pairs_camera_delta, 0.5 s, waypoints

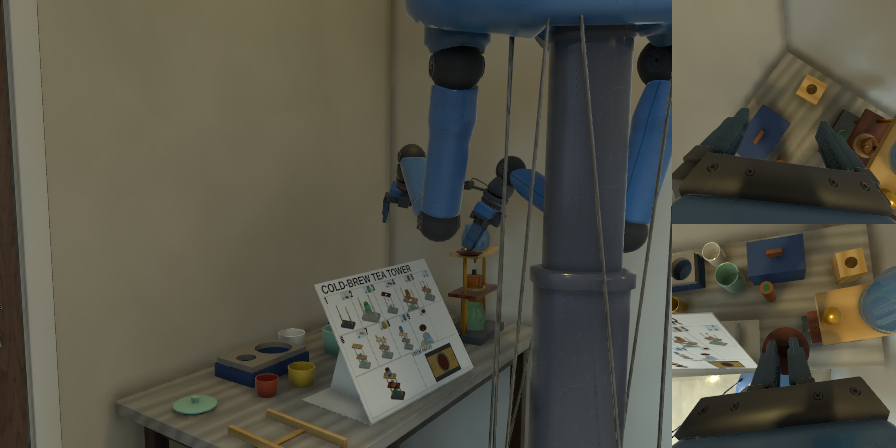R 361 52 1622, -40 85 35, 54 -9 83, 16. L 201 -10 1830, -5 80 60, 97 19 -17, 94. Base. Camera 531, 0 -99 -11

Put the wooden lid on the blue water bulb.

R: position x=+47 y=-92 z=+79 rotation rx=+0.2 ry=+8.8 rz=+0.7 grip=-9 | L: position x=+0 y=+0 z=+0 | base forward=+0 left=+0 turn_left=+0.0
